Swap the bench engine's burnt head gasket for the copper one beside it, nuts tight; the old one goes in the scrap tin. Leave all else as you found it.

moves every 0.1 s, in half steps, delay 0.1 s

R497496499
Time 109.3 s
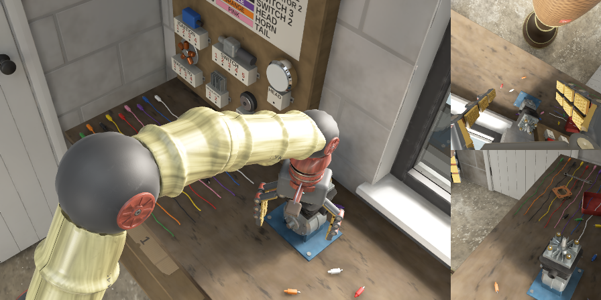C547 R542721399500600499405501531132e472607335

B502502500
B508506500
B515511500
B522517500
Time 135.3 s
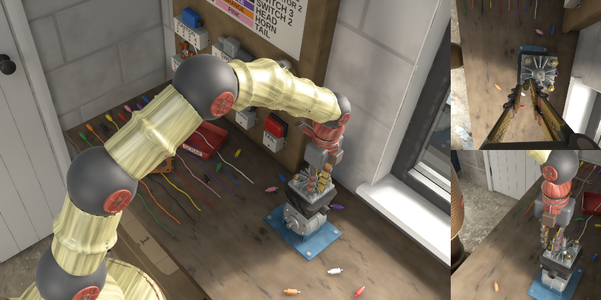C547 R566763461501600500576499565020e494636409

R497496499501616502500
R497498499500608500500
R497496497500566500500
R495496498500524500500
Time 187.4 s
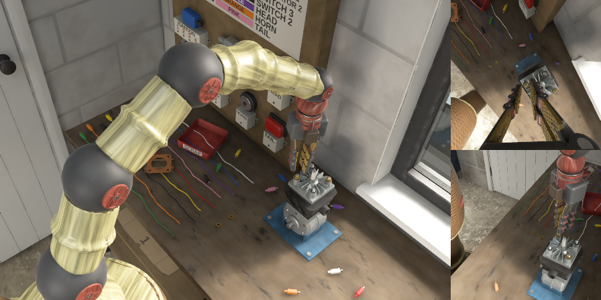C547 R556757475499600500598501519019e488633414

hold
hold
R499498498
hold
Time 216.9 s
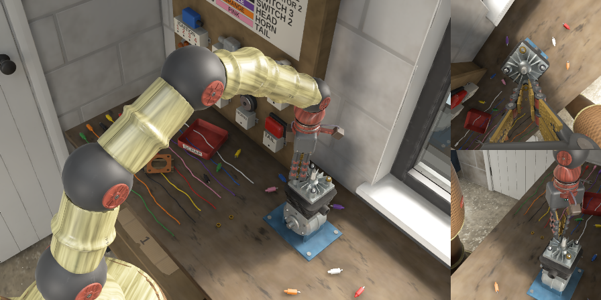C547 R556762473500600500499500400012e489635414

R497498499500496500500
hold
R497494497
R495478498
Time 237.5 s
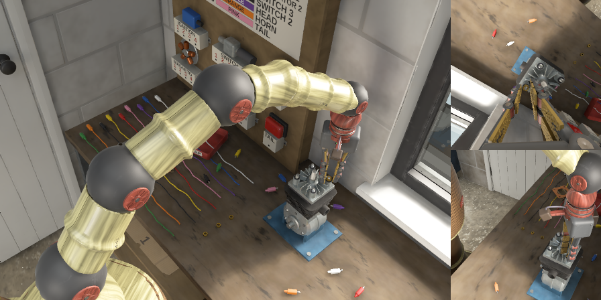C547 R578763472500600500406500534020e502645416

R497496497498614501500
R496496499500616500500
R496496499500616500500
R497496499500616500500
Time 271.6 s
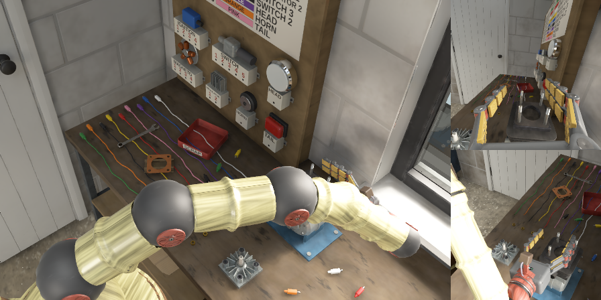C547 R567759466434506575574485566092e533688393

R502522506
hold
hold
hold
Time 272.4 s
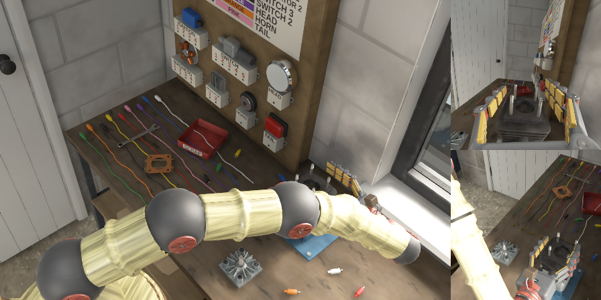C547 R569765468435501576575486564092e536698394

R497506499502500499492
R497518499
R496524499500500500500
R496522501
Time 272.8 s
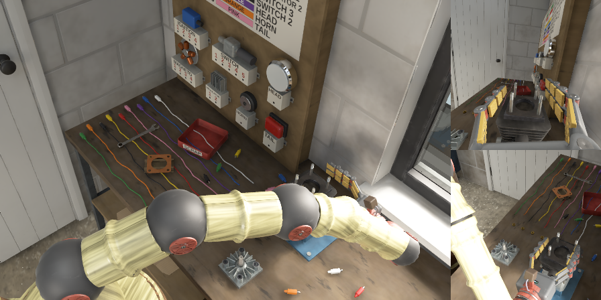C547 R569767468435500576575485564092e536700394

R494520502
R494518500
R496510499499500498500
hold
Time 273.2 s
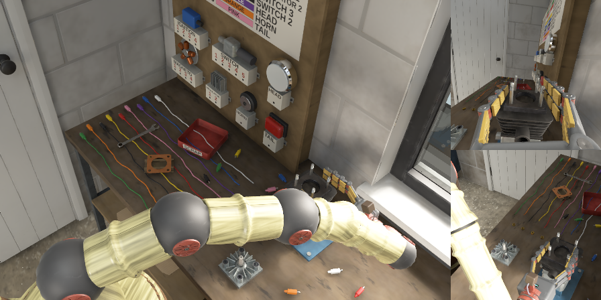C547 R569773469435500576575485565084e536705394

hold
hold
hold
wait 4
R497498497501500502500
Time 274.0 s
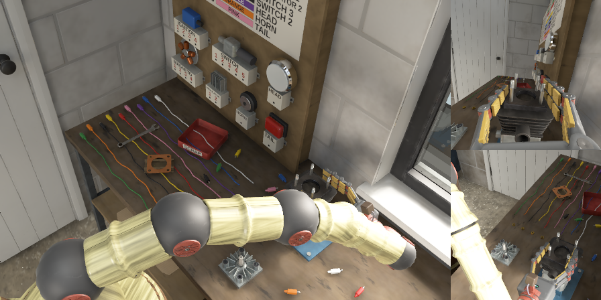C547 R569773469435501576575485565084e536705394

R497500497501500504500
R497504497
R497502499
R496502499
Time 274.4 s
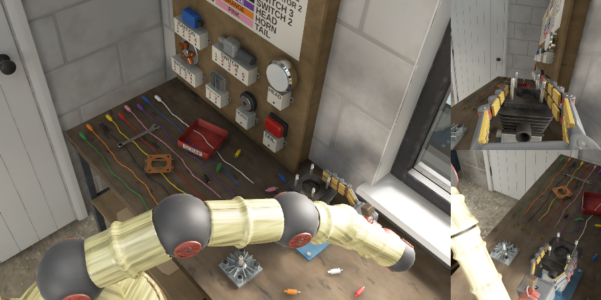C547 R569774469435499576575486565084e537706394

hold
hold
R496500499500500500492
hold
hold
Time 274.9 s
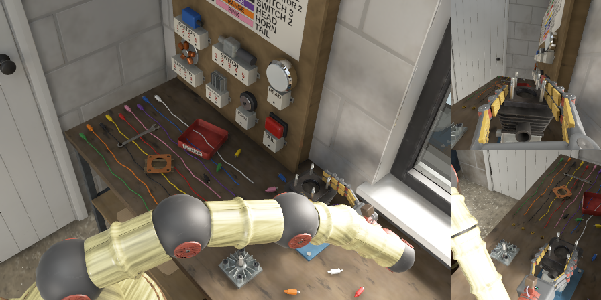C547 R569774469435500576575485564084e537707394

R496500499500500500490
hold
hold
hold
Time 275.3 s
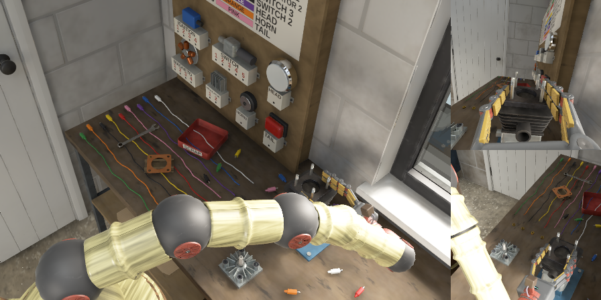C547 R569774469435500576575485564080e537707394

hold
R496498499
R497492499501498502505
R497484499
R496474499500500500500
R495468498
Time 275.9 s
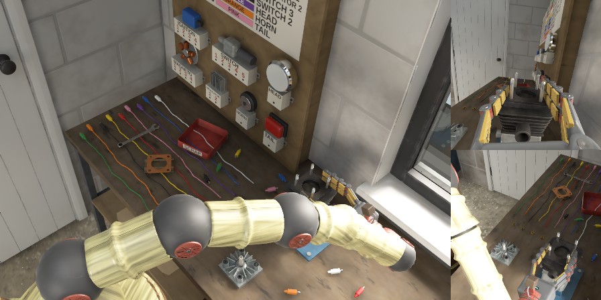C547 R569773469434499575575486565080e537707395

R497468497
R497472497
R497472499
R497472499
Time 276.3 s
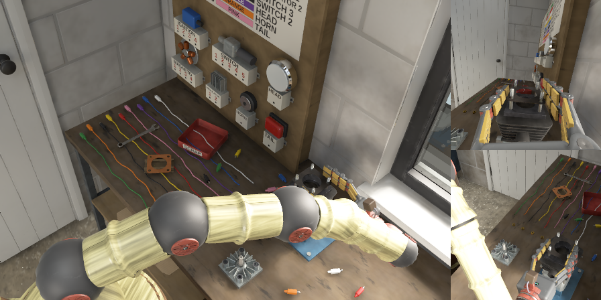C547 R569768469435499576575486565080e536701394

R497472499
R497470499
R496472499
R491482503
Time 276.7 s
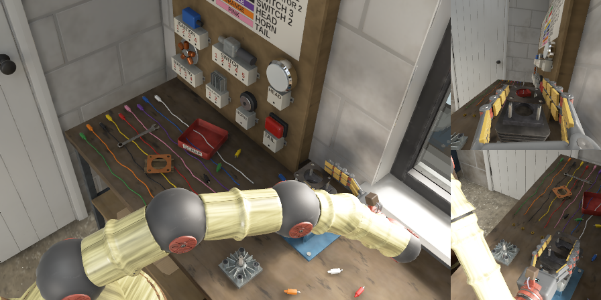C547 R569762469435499576575486565080e536697394

R488494508500500500509
R489504506
R494508500
R497510497
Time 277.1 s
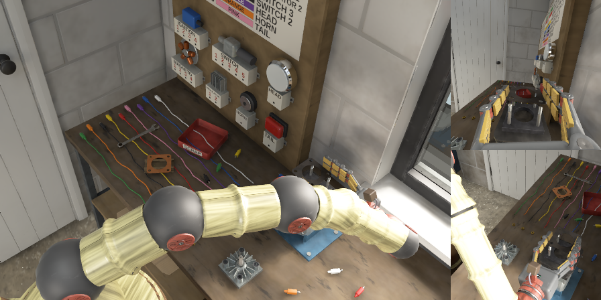C547 R568761471434499576575486565080e535695395

R499508496
R497506499
R497508499
hold
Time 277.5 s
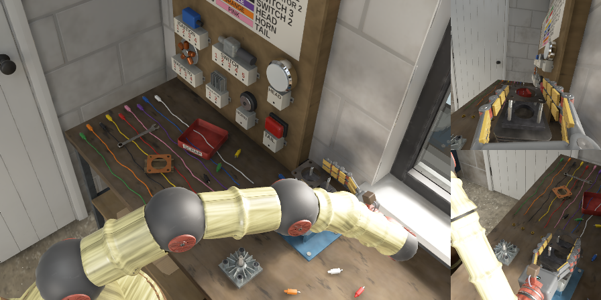C547 R568764470435499576575485565081e535698395

hold
R495498498500500500490
hold
hold
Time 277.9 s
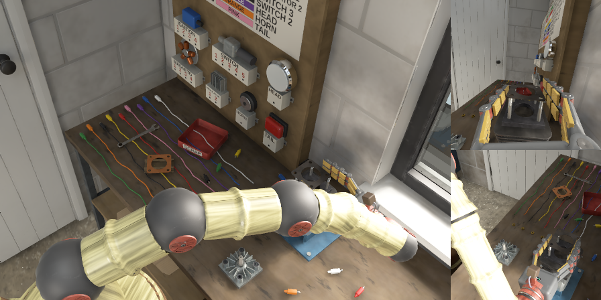C547 R568764470435499576575486565081e535698395

hold
hold
hold
R497498499
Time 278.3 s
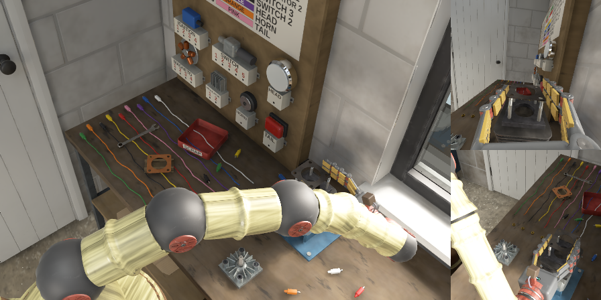C547 R568764470435499576575485565080e535698395

Re496518501
hold
hold
R496470499
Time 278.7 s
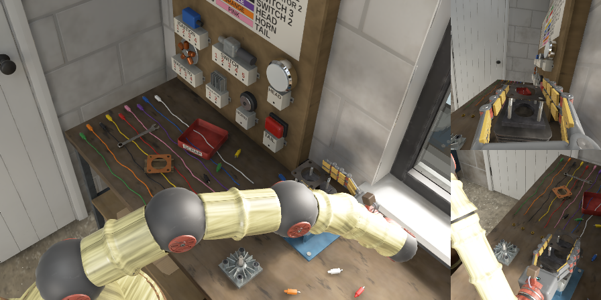C547 R568764470434499576575485565080e535698395

R488446502497500499500
R461440516494500496500
R428454531492502494500
R404466546491504492500
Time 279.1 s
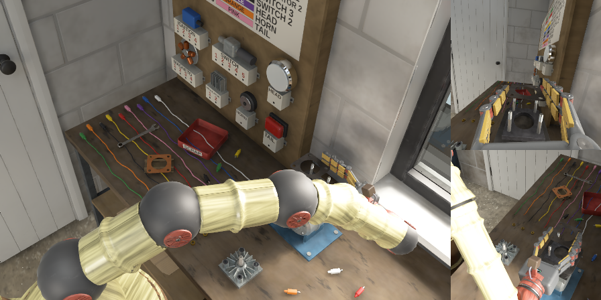C547 R565757472435501576575486564080e532688396

R393474552489502491500
R391476552488502489500
R391476552488504489500
R392480554489504491500
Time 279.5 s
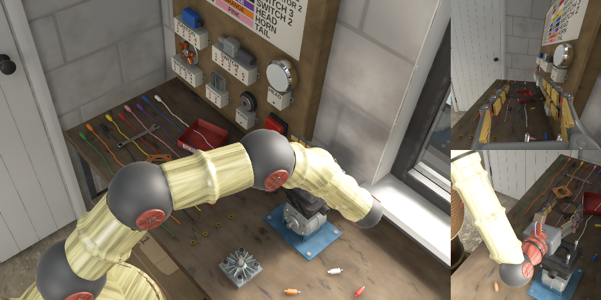C547 R543751484438511578576487563080e519667401

R393486558489502491500
R398498567486502490500
R403512574486504490500
R414530581489504491500
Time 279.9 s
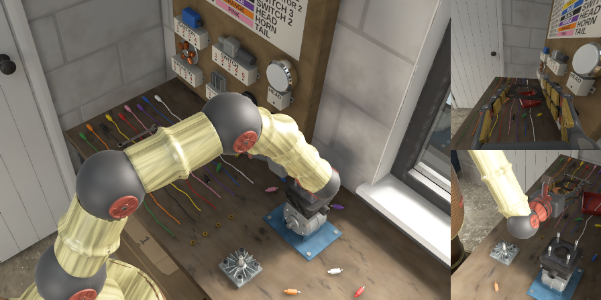C547 R520749497441523578577488562080e504653408

R426544585489504491500
R439556587489506491500
R448564588488506489500
R454570588488506489500
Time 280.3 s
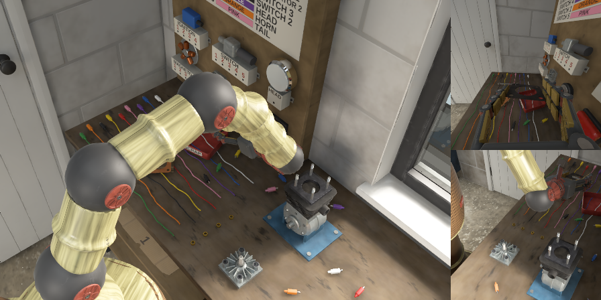C547 R504759516445534576578489561080e494653420

R458572588488506489500
R460574588488506489500
R461574590488508489500
R460576588490508489500
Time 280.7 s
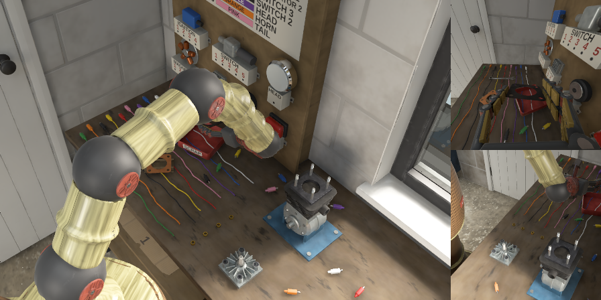C547 R496775536450545574579489560080e489662434

R460574588490506491500
R462572581490506491500
R469568570490506491500
R481558543
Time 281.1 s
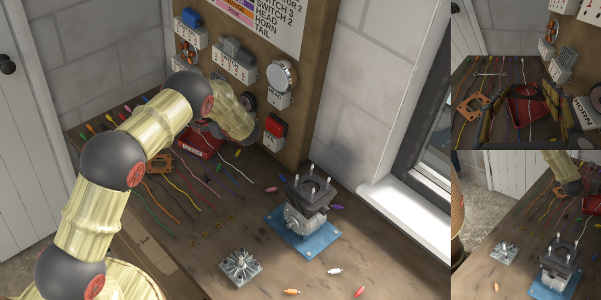C547 R488792555456554571580489558080e483674447

R493544517
R499524503
hold
hold
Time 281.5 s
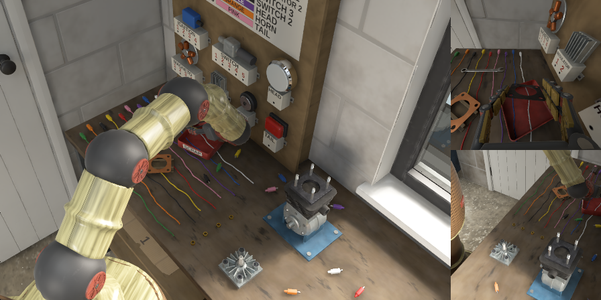C547 R486803561458557571581488557080e481683452

hold
hold
hold
Re497514499
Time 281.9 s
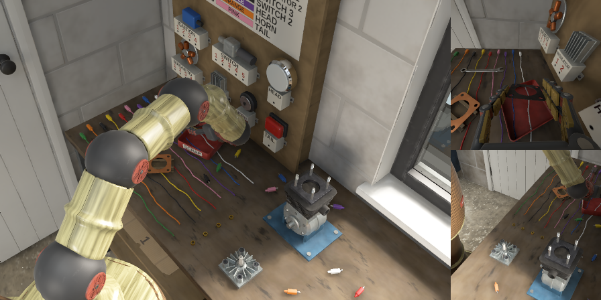C547 R486803561459557571581488557080e481683452

hold
hold
hold
hold
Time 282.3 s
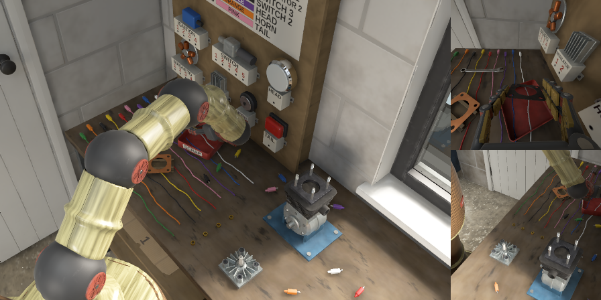C547 R486803561459557571581488557080e481683452

hold
R501496497
hold
R501496496
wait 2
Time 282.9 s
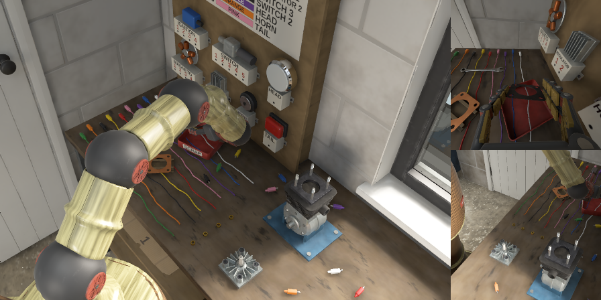C547 R486803561459557571581488557080e481683452

hold
R501516497
R503536497
R505542496500502500500
R504536499
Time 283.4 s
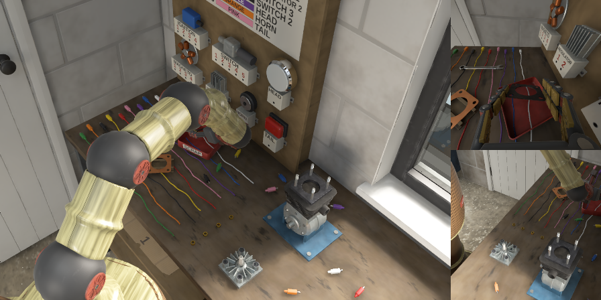C547 R486807561458557571581488557080e482687452

R501528497
R499522496
R499516498
R499514496500500500510
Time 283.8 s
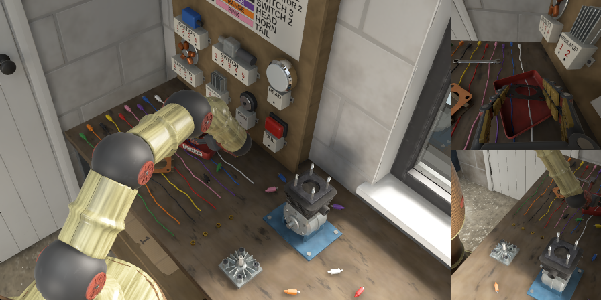C547 R487815561459557571582488557080e483694454

R499506498500500500508
hold
hold
hold
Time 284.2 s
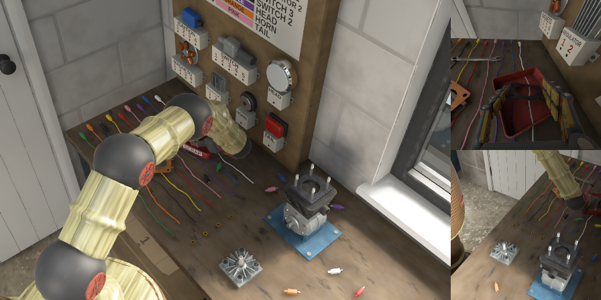C547 R487817561459557571582488557081e483695454

hold
hold
hold
R503470490
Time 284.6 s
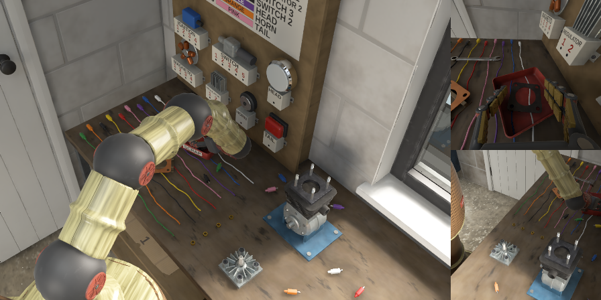C547 R487817561459557571582489557088e483695454

R509444484
R512428481
R505434477497498499508
R490452476486496490500
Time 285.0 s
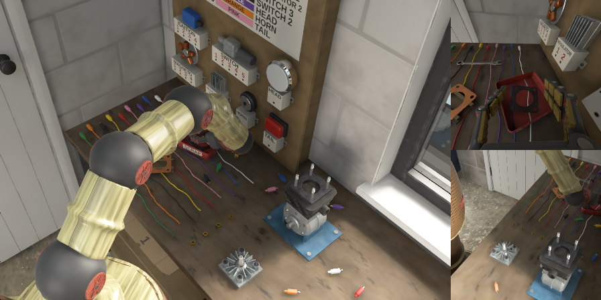C547 R489808558459557571582488556088e483686451

R474476473475492481500
R461494471466490474500
R455504473460488469500
R455504475459488468500
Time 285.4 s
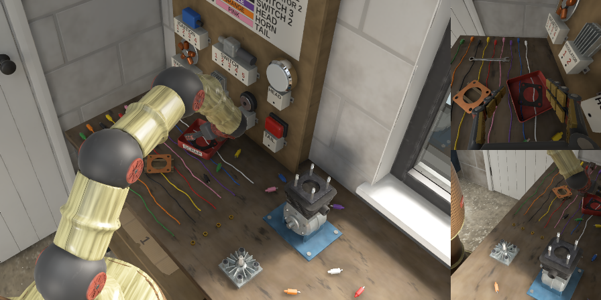C547 R484802552464573558578489562096e477672451

R457506474460488469500
R459504472460488469500
R459506472459488468500
R459506472459488468500
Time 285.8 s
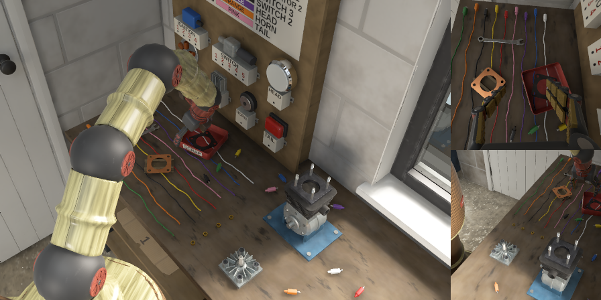C547 R475804547478593531570493571096e466663457

R458506470461486467500
R453506468472466474500
R441508463485440482500
R433508458495420491500
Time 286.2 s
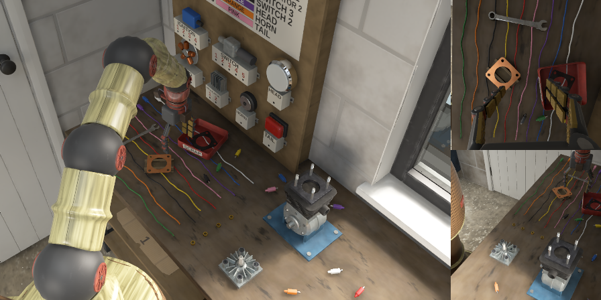C547 R463806541498600502551500586096e450664463

R428506457499414498500
R446506466498432501500
R468504479498458501500
R486502490500480500500
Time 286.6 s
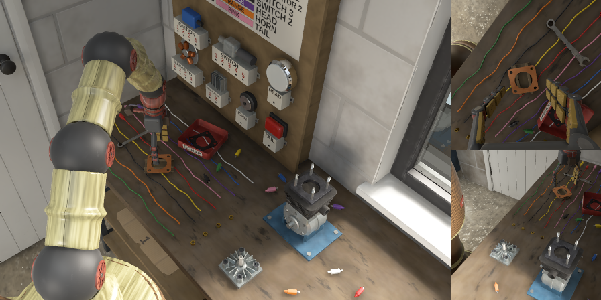C547 R451808534501600500502500600096e443662462

hold
R501496497
hold
hold
